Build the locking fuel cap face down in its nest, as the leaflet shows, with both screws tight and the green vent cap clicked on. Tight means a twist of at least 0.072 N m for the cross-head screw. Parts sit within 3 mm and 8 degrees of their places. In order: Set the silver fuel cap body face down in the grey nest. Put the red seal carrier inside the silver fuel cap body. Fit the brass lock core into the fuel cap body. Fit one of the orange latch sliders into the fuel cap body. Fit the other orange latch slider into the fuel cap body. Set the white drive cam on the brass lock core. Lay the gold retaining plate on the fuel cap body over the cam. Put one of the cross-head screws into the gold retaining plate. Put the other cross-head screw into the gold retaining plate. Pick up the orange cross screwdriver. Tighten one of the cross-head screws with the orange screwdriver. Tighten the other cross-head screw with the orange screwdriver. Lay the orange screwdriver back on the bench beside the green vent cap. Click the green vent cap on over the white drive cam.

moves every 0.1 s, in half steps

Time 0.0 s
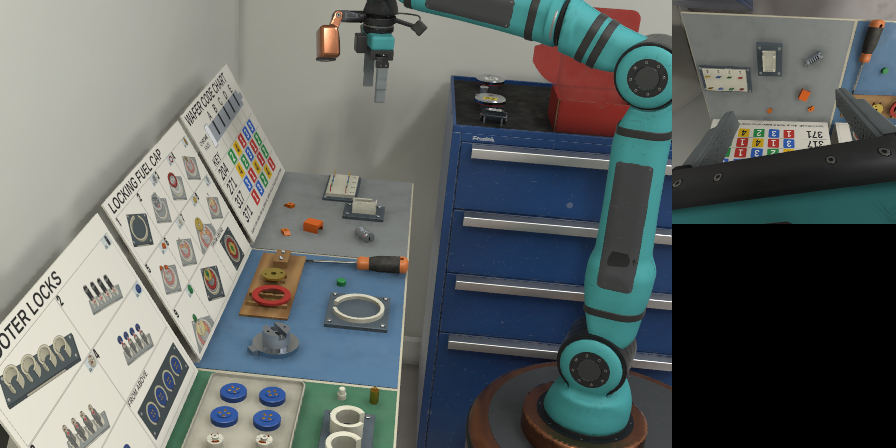C524 R527629711500600500517500401110

R503498499500500500460
R498498481500496504460
R490500456498488510468
R480504420496478518500
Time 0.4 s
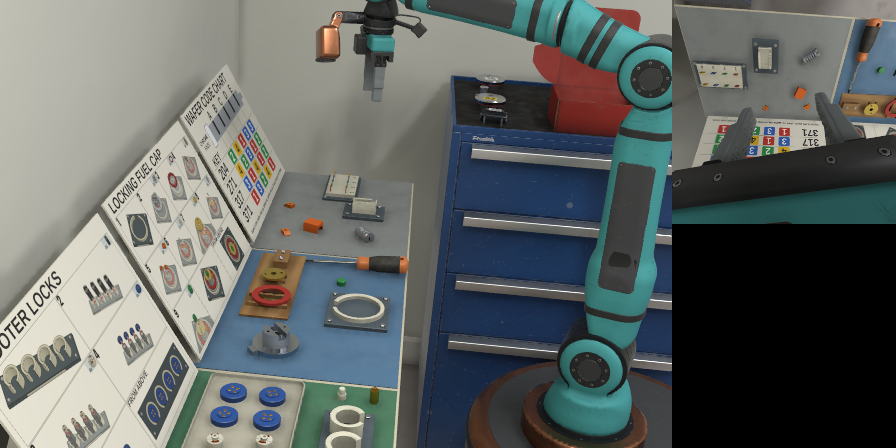C524 R526630709498600500519500402068

R472508394494472522500
R467514377493468525500
R463516370490466526500
R462520368488466525500
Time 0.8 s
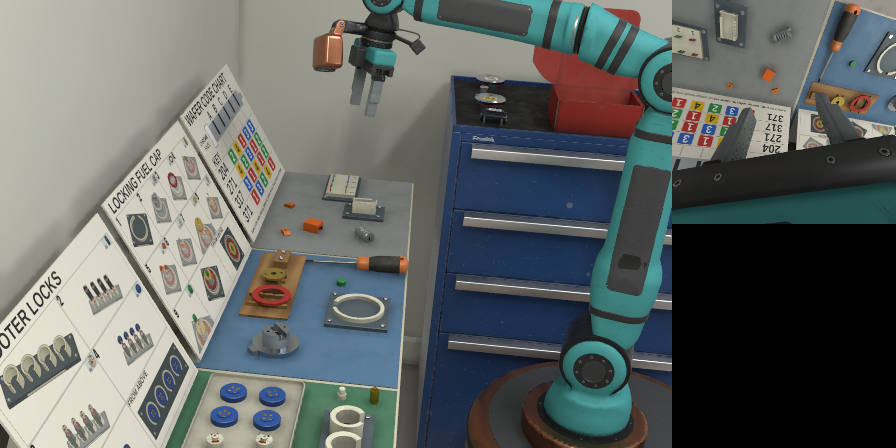C524 R520632688484599494538500408068

R462520368488466525500
R462524368486468525500
R464526369485468524500
R463528370483468523500
